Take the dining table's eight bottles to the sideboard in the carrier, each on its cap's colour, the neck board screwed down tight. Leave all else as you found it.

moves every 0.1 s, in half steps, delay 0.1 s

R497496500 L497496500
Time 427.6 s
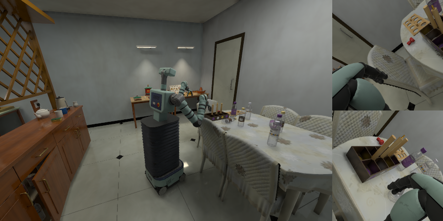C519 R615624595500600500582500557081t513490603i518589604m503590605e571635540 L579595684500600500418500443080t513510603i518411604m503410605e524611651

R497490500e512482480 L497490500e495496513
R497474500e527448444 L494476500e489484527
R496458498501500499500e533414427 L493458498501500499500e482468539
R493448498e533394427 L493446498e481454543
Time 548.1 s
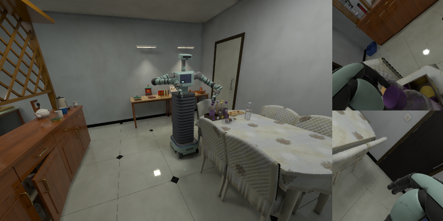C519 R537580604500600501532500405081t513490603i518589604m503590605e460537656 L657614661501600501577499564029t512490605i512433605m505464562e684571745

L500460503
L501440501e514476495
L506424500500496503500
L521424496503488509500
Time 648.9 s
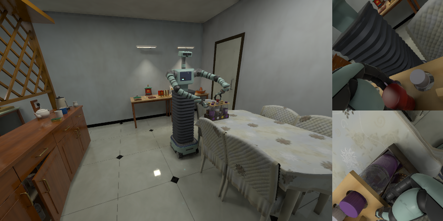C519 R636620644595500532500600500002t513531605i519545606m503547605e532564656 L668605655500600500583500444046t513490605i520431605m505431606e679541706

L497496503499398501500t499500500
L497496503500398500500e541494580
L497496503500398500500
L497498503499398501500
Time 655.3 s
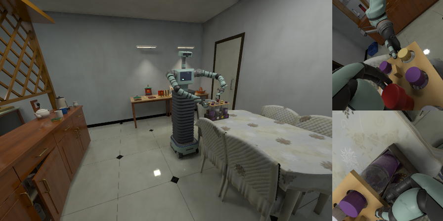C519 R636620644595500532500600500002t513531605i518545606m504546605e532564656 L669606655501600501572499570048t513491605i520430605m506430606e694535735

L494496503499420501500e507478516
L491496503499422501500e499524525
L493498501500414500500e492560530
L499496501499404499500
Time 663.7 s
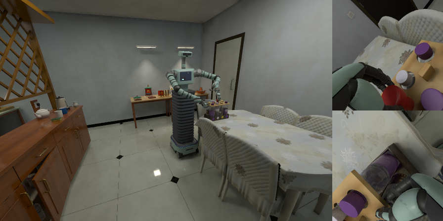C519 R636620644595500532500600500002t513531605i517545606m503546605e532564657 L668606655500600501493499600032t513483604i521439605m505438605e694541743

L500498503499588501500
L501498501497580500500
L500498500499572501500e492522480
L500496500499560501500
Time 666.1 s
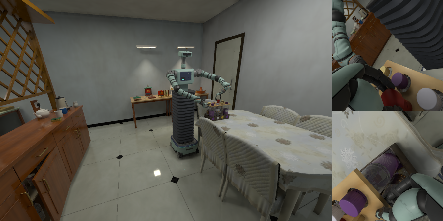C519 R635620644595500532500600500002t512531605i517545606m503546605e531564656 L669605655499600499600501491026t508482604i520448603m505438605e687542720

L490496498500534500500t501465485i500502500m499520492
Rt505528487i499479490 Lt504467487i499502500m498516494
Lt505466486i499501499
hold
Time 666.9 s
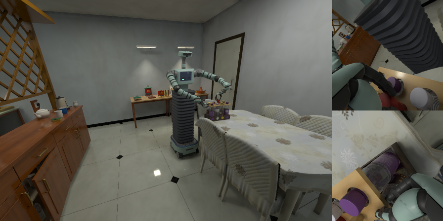C519 R635620643595500532500600500002t512530605i517545606m503546605e531564656 L669606655499600500596501473018t505480603i518457600m507441605e685542715

L489494500497520500500
L489494500499532501500t505467486
L487494498500534500500t504467486
L489494497499530499500
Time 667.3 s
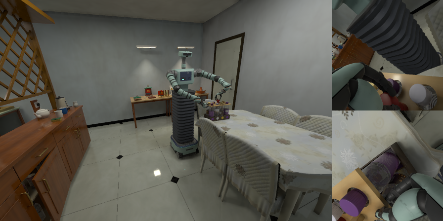C519 R634620644595500532500600500002t512530605i517545606m503546605e531564656 L669606655499600499590500457017t510479603i518457600m506442605e683542712

hold
L487494498500506500500i500502499
hold
L489496500499500501500
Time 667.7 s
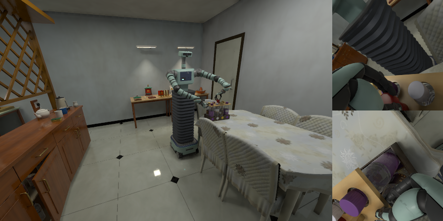C519 R634620643595500532500600500002t512530605i517545606m503546605e531564656 L669605655500600499585500448017t512479603i518456600m506442605e681541710

hold
L487494498
L487494498500506500500
L487494498500520500500
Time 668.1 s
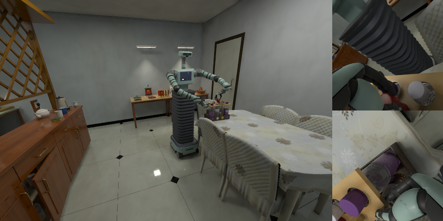C519 R634620644595500532500600500002t512530605i517545606m503546605e531564656 L669606655500600499585500448017t513479603i518456600m506442604e681542710

L487496498499532501500i499503499
L487496498499536501500t498469487m499515494
L486494500500536500500
L486496500499536499500t502469486i500501500m499514494
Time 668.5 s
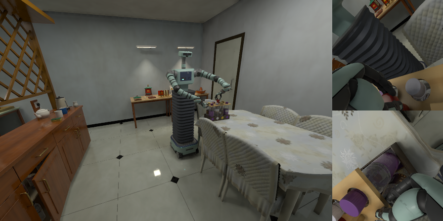C519 R634620643595500532500600500002t512530605i517545606m503546605e530564656 L670605655499600499571500430014t516477603i518456601m505444604e679541706

L487496498500538500500
L487496498500538500500t499467483i500508498m499520492
L490494498499530499500t497481490m500514495
L496496498500516500500t498486493i498515495m500511497
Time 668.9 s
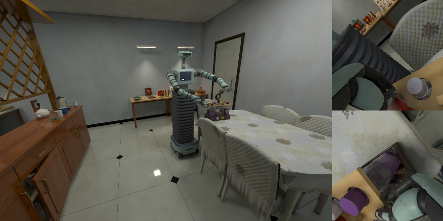C519 R635620644595500532500600500002t513531605i517545606m503546605e531565656 L668605655499600499549499413000t519455596i520451604m503456600e676541703

Lt499486492i496517493m500509497
Lt499484491i496518493m500509497
Lt500484490i498519492m500508496
Lt501483489i500520491
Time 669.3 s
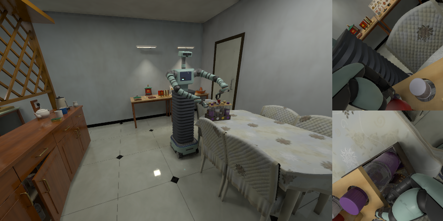C519 R636620644595500532500600500002t513531605i517545606m503546605e532564657 L668605655499600499545500411000t516455598i516451605m504462600e675541702

Lt501483489i499521491m500508496
L496496501500500500500t501482488
R496496501
Lt501483487
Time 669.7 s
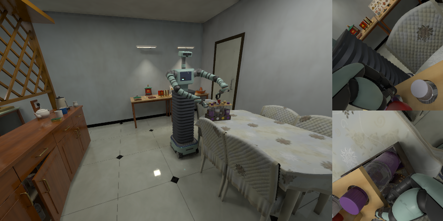C519 R636620644595500532500600500002t513531605i517545606m503546605e532564657 L668605655499600499545500411000t517454598i519451606m504465599e675541702

Lt501483487
Lm500505497
L497496500500508500500t499490492i498517494m500502499
L497496500499522499500t498497496i499513496m500499501
L497496500499532499500t497503499i500508498m501496502
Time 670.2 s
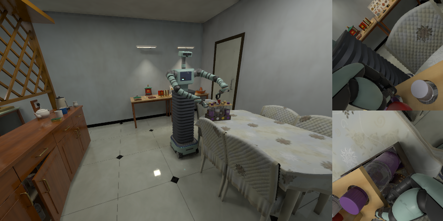C519 R636620644595500532500600500002t513531605i517545606m503546605e532564657 L668605655499600499540500408000t516455598i520452606m504465600e675541701

L497496500500534500500t497509502i500503500m501494504
L496496501501536499500t497511503i500500501m501493504
L496496501499536499500
L496496501499528499500t499496499i498507497m500502499
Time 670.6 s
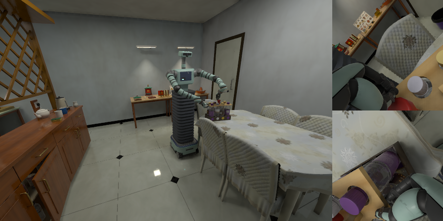C519 R636620644595500532500600500002t513531605i517545606m503546605e532564657 L668605655499600500518500402000t515460598i521454606m505461602e674541700

Lt501482492i496515493m499510494
L497498500500502500500t502476486i495518490m498514490
Lt503477486i496516491m499512492
Lm499509494
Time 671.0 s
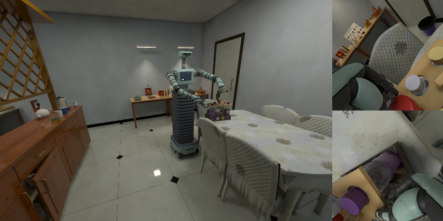C519 R636620644595500532500600500002t513531605i517545606m503546605e532564657 L668605655499600499505499400000t514457598i520457605m504465600e674542700

L497488503t499511506i500500501m501490506
L497478503t499511506
Rt503527487i499479489m500493496 L496466501e507470493
L497456503e511458495
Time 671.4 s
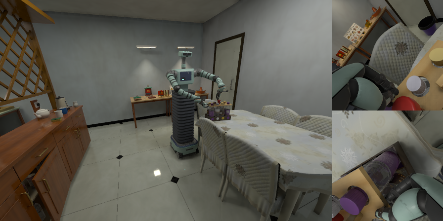C519 R636620644595500532500600500002t513531605i517545606m503546605e532564657 L668604655499600499505499400000t514458600i521454606m505463601e675540700

L499456501t498514502i501491501m500488502
L499466501t498519501i501486501m500483502
L497480503500476500500t498522501i500483500m500481501
L497490503501432501500t499520500i500483499m500481500
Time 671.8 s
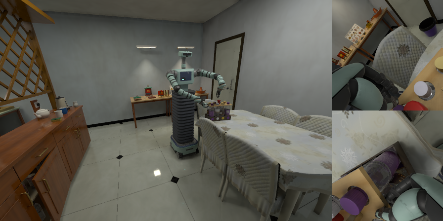C519 R636620644595500532500600500002t513531605i517545606m503546605e532564657 L668596655499600499505499400008t513470603i522449607m505451604e677532700

L497496503501404501500t500518501i499483499m500482501
L497498503501396501500
L499496501500394500500i499494499m500494500
L497496503500394500500t501502501i499499499
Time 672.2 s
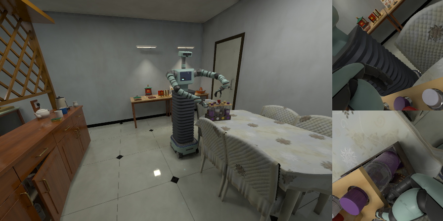C519 R636620644595500532500600500002t513531605i517545606m502546605e532564657 L668595655499600500564500423051t512492604i521429606m505429606e681532705

L497496503501394501500
L497496503500394503500
L497498503499394501500e539488584
L497496503500394500500
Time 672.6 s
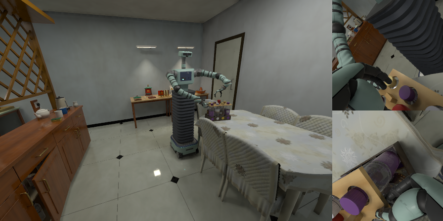C519 R636620644595500532500600500002t513531605i517545606m502546605e532564657 L668595655499600500600501494054t513494605i520428605m505427605e690532721

L497496503500394500500
L497498500500394500500
L496498501499402501500e512450536
L494496503497416500500
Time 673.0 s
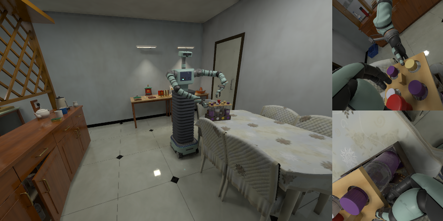C519 R636620644595500532500600500002t513531605i517545606m502546605e532564657 L669595655500600501565499576054t513494605i520428605m505427605e697522738

L494494503499428501500
L491496503500428503500e501510513
L494498503500422500500e501550521
L499496501500414500500
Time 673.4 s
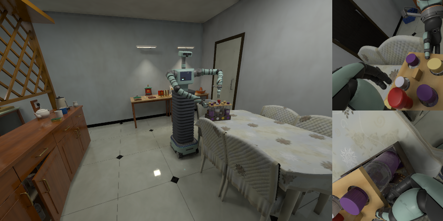C519 R636620644595500532500600500002t513531605i517545606m502546605e532564657 L668595655499600501521500598054t513494605i520428605m505427605e697519740

L500494500499404499500
L499494499499404499500
L497494497499438499500
hold
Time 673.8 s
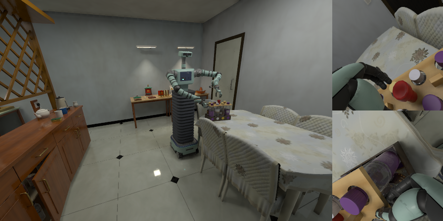C519 R636620644595500532500600500002t513531605i517545606m502546605e532565656 L668595655498600499454500589054t513494605i520428605m505427605e696530738

L497496503
hold
hold
hold
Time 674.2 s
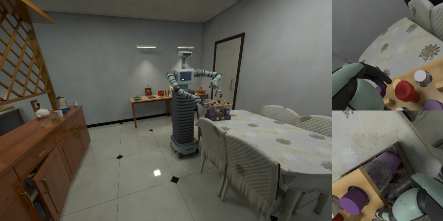C519 R636620644595500532500600500002t513531605i517545606m502546605e532564656 L668595655499600499445500584054t513494605i520428605m505427605e695531736

L499506484501500499500
L504514469
L503526472501500499500
L502536482
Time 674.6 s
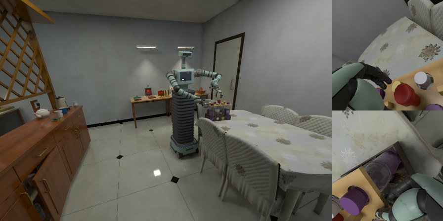C519 R636620644595500532500600500002t513531605i517545606m502546605e532564657 L669597651499600500446500584054t513494605i520428605m505427605e694535732

L500536492500500497500
L499530499
L497516503
hold
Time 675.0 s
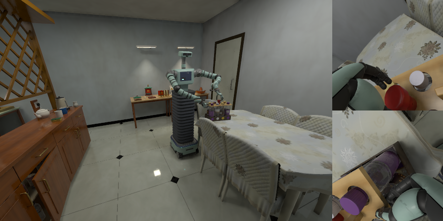C519 R636620644595500532500600500002t513531605i517545606m502546605e532564656 L670605649500600501446500584054t513494605i520428605m505427605e692539731

hold
Lt500499499i500503500m500503500
Lt500497499i500505500m500505500
Lt500496500i500505500
Lt500494500i500505500m500505500
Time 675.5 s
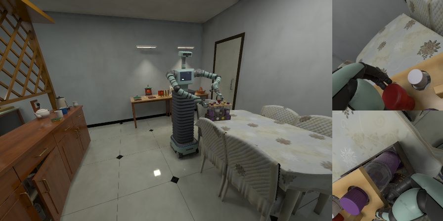C519 R636620644595500532500600500002t513531605i517545606m502546605e532564656 L670606649500600501446500584050t513493604i520430605m505430605e692539731

Lt500494500i500505500m500505500
Li500505500m500505500
Lt500496500i500505500m500505500
Lt500496500i500499500m500505500
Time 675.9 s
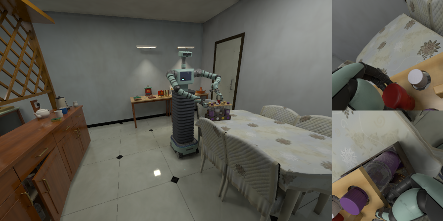C519 R636620644595500532500600500002t513531605i517545606m502546605e532564656 L670606649500600501446500584038t513487604i520435605m505436605e692539731

Lt500499500i500499500m501500500
Rt502527487 Lt501487498i499508499m500506498
Lt502475493i499514497m500512496
Lt502477494
Lt502474492i499514497m500513496
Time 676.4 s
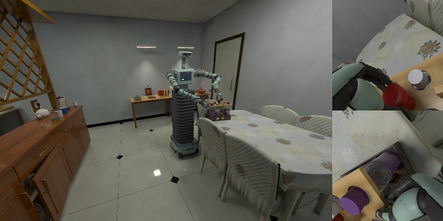C519 R636620644595500532500600500002t512531605i517545606m502546605e532564656 L670606649501600501446500584033t513483604i520437605m505438605e692539731

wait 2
L496496501500512500500i498514497
L496496501500526500500
L496496501500532500500t502471490i498516496m499514495
L496496501500532500500t501467488i498518495m500516494
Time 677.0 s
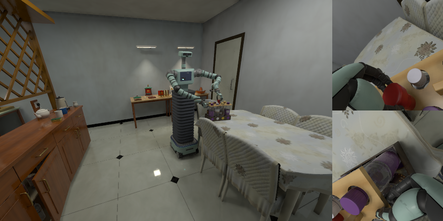C519 R636620644595500532500600500002t512531605i517545606m502546605e532564656 L670606649501600501454500589033t515483604i520437605m505439605e693538732

L494496500500532500500t500464485i498521494m500517493
L494496500499530501500t498465485
L493496501499520501500t496465485
Lt494466486
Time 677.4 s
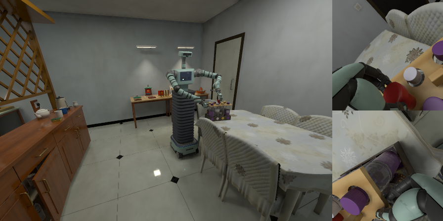C519 R635620644595500532500600500002t512531605i517545606m502546605e531565656 L670606649501600500475500597031t520482604i519436605m504440605e694535734

hold
Lt492466486
L493496501500504500500
L493496501500514500500t491466485i500522494
L493496501501524501500
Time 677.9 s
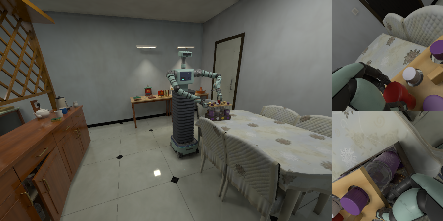C519 R635620644595500532500600500002t512531605i517545606m502546605e531565656 L670606649501600500479500598031t521482604i518436605m503440605e694535734

L494496503501528501500t489466485
L494496503500528500500
L494496503500520500500
Lt487466485
